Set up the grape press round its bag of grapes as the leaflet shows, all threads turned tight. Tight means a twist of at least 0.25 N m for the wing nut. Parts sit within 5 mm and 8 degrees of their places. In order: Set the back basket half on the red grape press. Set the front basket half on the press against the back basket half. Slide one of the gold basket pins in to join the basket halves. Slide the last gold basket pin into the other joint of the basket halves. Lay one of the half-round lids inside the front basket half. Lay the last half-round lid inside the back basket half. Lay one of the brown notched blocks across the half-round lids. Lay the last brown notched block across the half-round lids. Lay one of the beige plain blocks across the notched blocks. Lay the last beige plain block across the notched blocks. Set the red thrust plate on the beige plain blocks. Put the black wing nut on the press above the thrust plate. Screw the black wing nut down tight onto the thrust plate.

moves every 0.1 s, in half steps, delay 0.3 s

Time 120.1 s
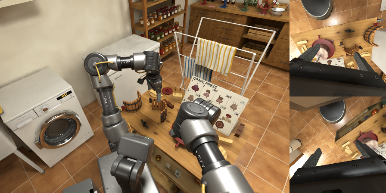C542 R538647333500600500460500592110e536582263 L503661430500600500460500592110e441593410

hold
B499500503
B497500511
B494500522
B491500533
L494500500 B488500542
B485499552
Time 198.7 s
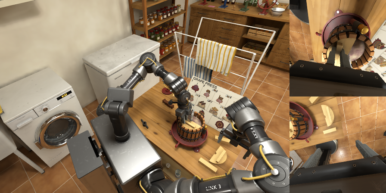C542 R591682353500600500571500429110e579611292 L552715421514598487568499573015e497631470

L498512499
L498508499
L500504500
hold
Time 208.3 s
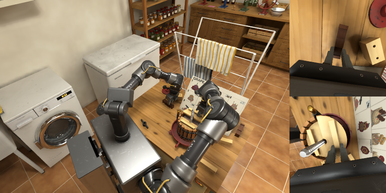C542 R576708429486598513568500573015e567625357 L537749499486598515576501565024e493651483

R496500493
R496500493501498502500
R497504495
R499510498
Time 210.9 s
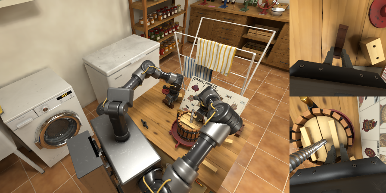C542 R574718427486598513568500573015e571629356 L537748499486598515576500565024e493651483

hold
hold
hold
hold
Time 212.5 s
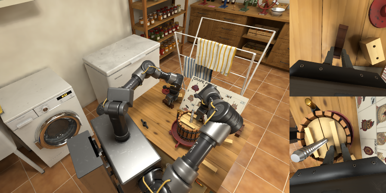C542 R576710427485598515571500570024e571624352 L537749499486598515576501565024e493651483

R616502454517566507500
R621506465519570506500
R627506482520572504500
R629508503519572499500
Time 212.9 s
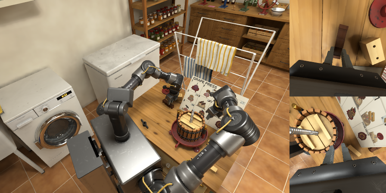C542 R595705418489595529593500538024e583627335 L537748499486598515576501565024e493651483

R632510521520572498500
R628518534518570495500
R618532540517564493500
R597562538513552491500
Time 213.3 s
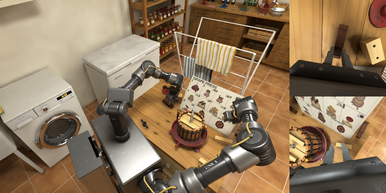C542 R622706415506590543599500486024e590636329 L537748499486598515576500565024e493651483

R576588531509542492500
R552610522506528493500
R533618514504518493500
R518612510504510495500
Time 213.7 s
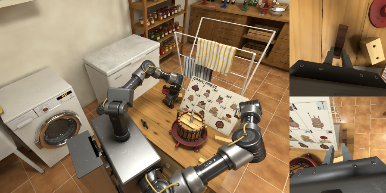C542 R643713421526585546586501449024e590646337 L537748499486598515576500565024e493651483

R508598507503506497500
R501568504501502498500
R499542504
R499520502
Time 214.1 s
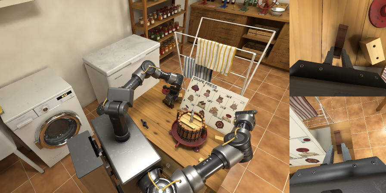C542 R652737424536583544577500436024e590664345 L537749499486598515576500565024e493651483

R498510501
hold
hold
hold
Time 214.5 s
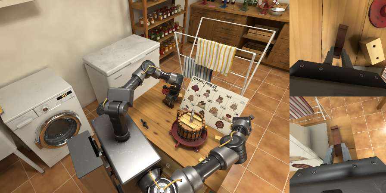C542 R652747424537582543576500435024e589672347 L537749499486598515576500565024e493651483

hold
R500500500500500500519
R498504499
R498510499
R498512499
R498510499
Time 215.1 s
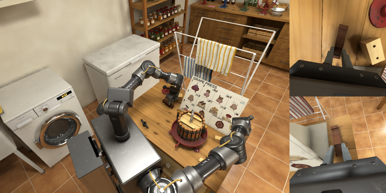C542 R652747425537582544576500436024e589673347 L537749499486598515576501565024e493651483

R498510499
R501512498
R500512500
R500510500
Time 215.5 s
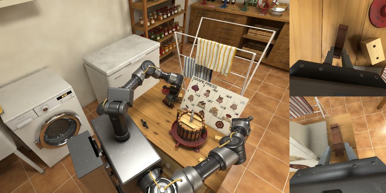C542 R652750425537582544576500436043e589674347 L537749499486598515576501565024e493651483

R500510500
R500510500
R500510500
R500510500
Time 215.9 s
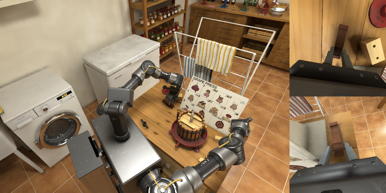C542 R652752425537582544576500436043e588676348 L537749499486598515576501565024e493651483

hold
hold
hold
hold
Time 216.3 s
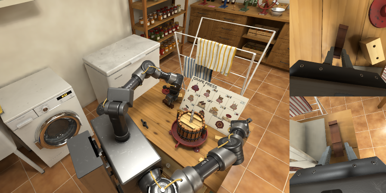C542 R652754425537582544576500436043e588677348 L537749499486598515576501565024e493651483

R501500498502500501460
R500500500502500501460
R498500499500500500460
R498500501500498500464
hold
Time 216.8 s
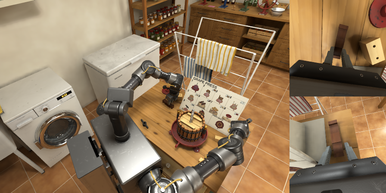C542 R652755424537582544576500435043e588678348 L537749499486598515576501565024e493651483

R501500498500500500500
hold
R501488498
R499476498
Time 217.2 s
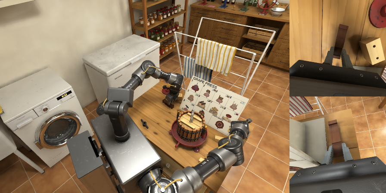C542 R652755425536582544577500436027e588678348 L537749499486598515576501565024e493651483

R487462481
R472458460e535440431 Le500500500
R456448437
R443444418500502500500
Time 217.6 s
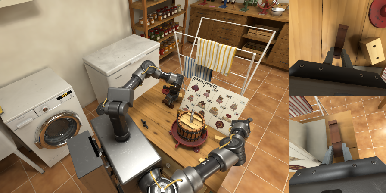C542 R651751423537582544577500436027e590673344 L537749499486598515576501565024e493651483

R435438410
R433440409
R429438410499500502500
R427438417499502502500e497440411
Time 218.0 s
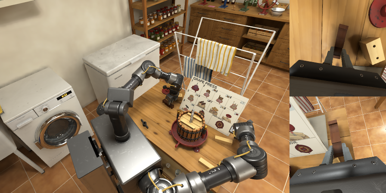C542 R642741410538581544576500435027e597662328 L537749499486598515576501565024e493651483

R419432430e490438428
R412428444e485438447
R405426467e480434477
R401426489499502502500
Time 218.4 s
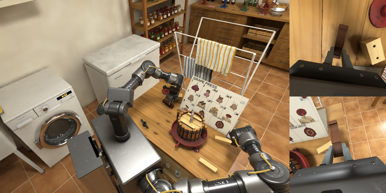C542 R627728392538581544575500434027e598650306 L537749499486598515576501565024e493651483

R400426514
R400430533498502499500
R402438550498502499500
R401446560e447428595
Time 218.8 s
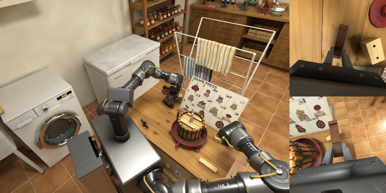C542 R606712387538581544575501434027e595636300 L537748499486598515576501565024e493651483

R398462568500502500500e439438605
R400484570500502500500e438458611
R410514565
R424534557
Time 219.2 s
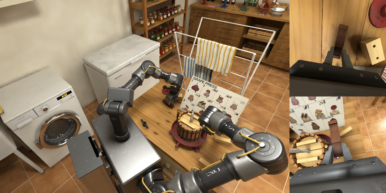C542 R586700397539582543574500433027e586621315 L537748499486598515576501565024e493651483

R451540539
R470534524
R486520511
R494508505
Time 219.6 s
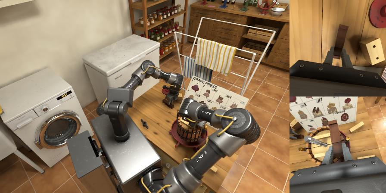C542 R568704410539582542573500432027e575617337 L537749499486598515576501565024e493651483

R498502501
hold
hold
hold
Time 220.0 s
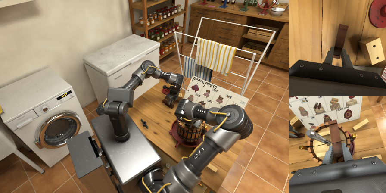C542 R565707413539582542573500432027e573619344 L537748499486598515576500565024e493651483

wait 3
R500500500
R497500503500502500500
R494502505
R494502507501502498500
R494504505
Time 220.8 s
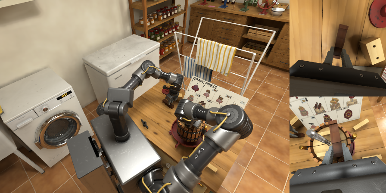C542 R565708413539582542573500432027e573620345 L537749499486598515576501565024e493651483

R498506501
R500508500
R500510500
R500510500
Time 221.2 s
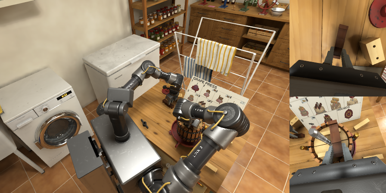C542 R564708414540582542573500431027e571620347 L537749499486598515576501565024e493651483

R500510500
R500512500
R498512499
R498508499
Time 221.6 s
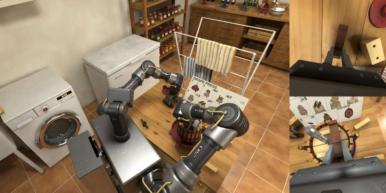C542 R564711414540581542573500431027e572621348 L537749499486598515576501565024e493651483

R500504500
hold
hold
R500500500
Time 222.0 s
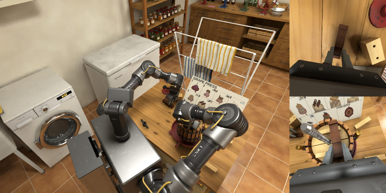C542 R564712414540581542573500431027e572623349 L537748499486598515576500565024e493651483

hold
hold
hold
hold
hold
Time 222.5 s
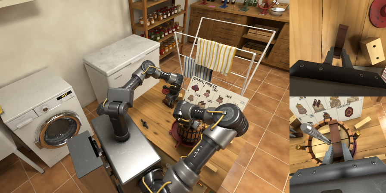C542 R564712414540582542573500431027e572623349 L537749499486598515576501565024e493651483

R500500500500500500514
hold
hold
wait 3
R500492500
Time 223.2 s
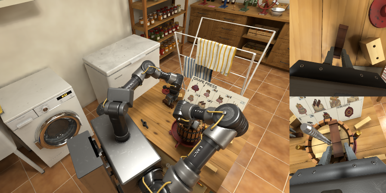C542 R564712414540582542573500431041e572623349 L537749499486598515576501565024e493651483

R500476500
R502454494498504501500
R504434487494510505500
R512438472493522508500
R523468451487538515500e480454471
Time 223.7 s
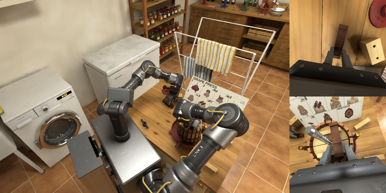C542 R564709414540582542572500431041e572621348 L537749499486598515576501565024e493651483

R531512430484554525500e492474479
R536550415482568532500e522512482
R539576405485576537500e556548475
R540588403488578540500e573566459
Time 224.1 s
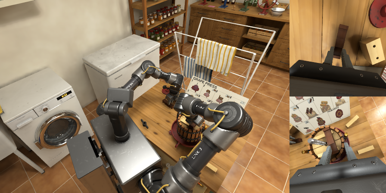C542 R568701404539589524552501415041e568611341 L537748499486598515576500565024e493651483

R539590405496580543500e584578435
R534590408502578542500e585586411
R533590412507576540500e579592390
R533590418512574537500e571606375
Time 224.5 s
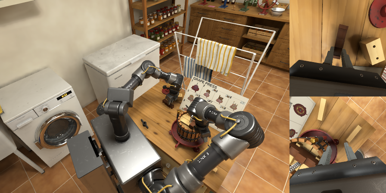C542 R576718385517599500498501400041e582624332 L537749499486598515576501565024e493651483

R531586430514566531500
R526578447514552523500
R517566463512536516500
R508550481508520509500
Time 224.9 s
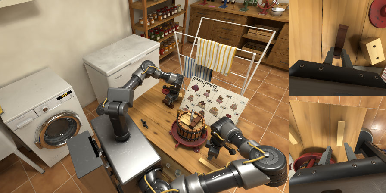C542 R582735369493600504451500413041e595640314 L537748499486598515576500565024e493651483

R502534492503508503500
R501516498
hold
hold
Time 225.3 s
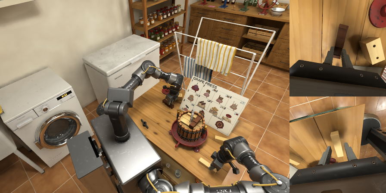C542 R586748363484598514433500426041e599655297 L537748499486598515576500565024e493651483

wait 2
L500502500500500500522
L502506501
L504510501
L504510499
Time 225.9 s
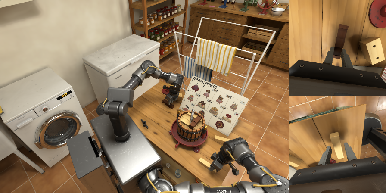C542 R586749362485598514432500426041e600656296 L537749499486598515576500565024e493651483

L502512499
L500512500
L500512500
L500510500
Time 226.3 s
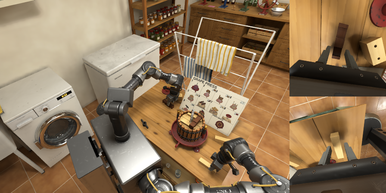C542 R586749362485598514432500426041e600656296 L538750499486598515576501565046e494652483

L500510500
L500510500e494514507
L500510500e496520507
L498512499
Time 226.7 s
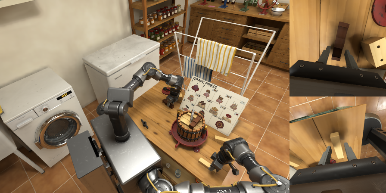C542 R586749362485598514433500426041e600656296 L538753499486598515576501565046e494654483

L498510499
L500506500
hold
hold
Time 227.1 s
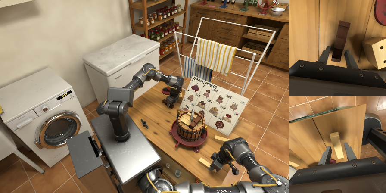C542 R586749362485598514433500426041e600656296 L537755499486598515576501565046e494657484

hold
L500500500501500498460
L500500500501500498460
L498500499500500500460
L498500499500500500465
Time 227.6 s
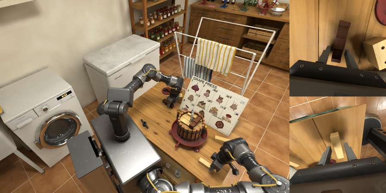C542 R586749362485598514432500426041e600656296 L538756499486598515576500565046e494658484

hold
hold
L500492500
L499478498499502502500
L495462488500508500500
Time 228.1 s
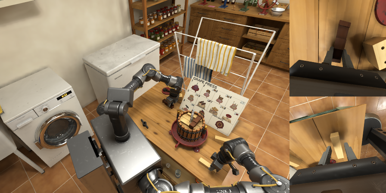C542 R586749362485598514432500426041e600656296 L537756499487598516576500565027e493658484

L488454469500518500500
L478444449502530501500
L469432430502542501500
L465422416500550500500
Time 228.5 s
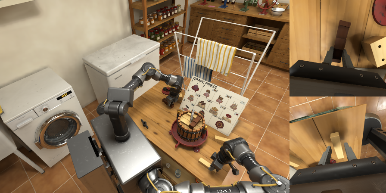C542 R586749363484598514432500426041e600656296 L537752498487598516578500563027e492655485

L463418407499556502500e467426492
L471416403499558502500e478418477
L483414405499560502500e487406459
L498412403499562502500e494410450
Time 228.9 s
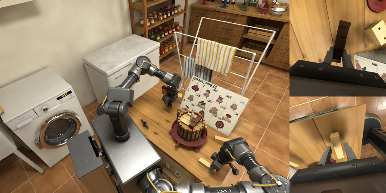C542 R586749362484598514433500426041e600656296 L531738485493598520592499539027e485643486

L513410402499564502500e499420448
L528412406499562502500e506434445
L544414409499562502500e512438439
L557428407499560502500e524452434
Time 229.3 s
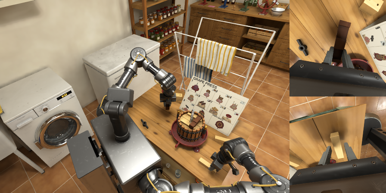C542 R586749362484598514433500426041e600656296 L528720465502598522600499495027e481624479

L569450402500556500500e539470432
L571484404500546500500e554492437
L567522418498532499500e564514446
L551542442498518499500
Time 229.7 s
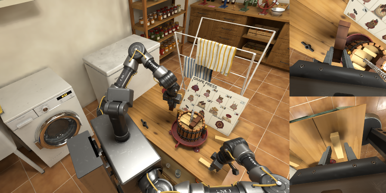C542 R586749362485598514433500426041e600656296 L536703445510598519588500453027e484612467

L533540466
L515526484501502498500
L506512493
L501504498
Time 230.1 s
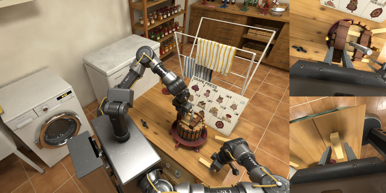C542 R586749362484598514432500426041e600656296 L550706427514598516573501432027e498614454

L500502500
hold
hold
hold
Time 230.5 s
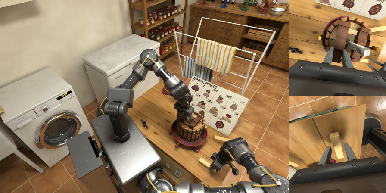C542 R586749362485598514433500426041e600656296 L551708426515598516573500431027e500615453

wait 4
L502500499498500501500
L505502497
L507502498499500502500
L505504497
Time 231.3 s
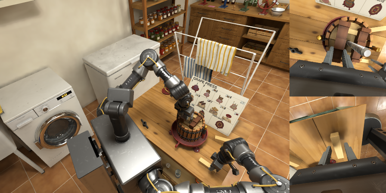C542 R586749362485598514432500426041e600656296 L551709426515598516573500431027e500616453

L502506499
L500508500
L499510502
L500512500
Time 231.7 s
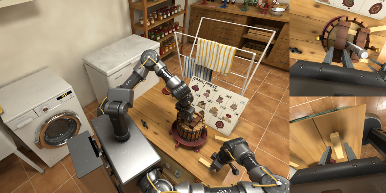C542 R586749362485598514432500426041e600656296 L553709425513598515573501431027e501617452

L500510500
L498510499
L498510499
L500508500
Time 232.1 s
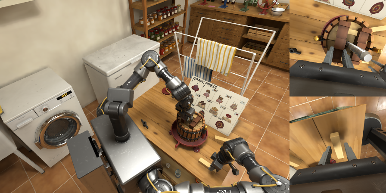C542 R586749362485598514432500426041e600656296 L553711426513598515573501431027e502618453

hold
hold
L500500500
hold
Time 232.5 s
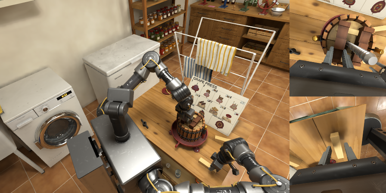C542 R586749362485598514433500426041e600656296 L553713426514598515573500431027e503619453

hold
hold
L500500500500500500514
hold
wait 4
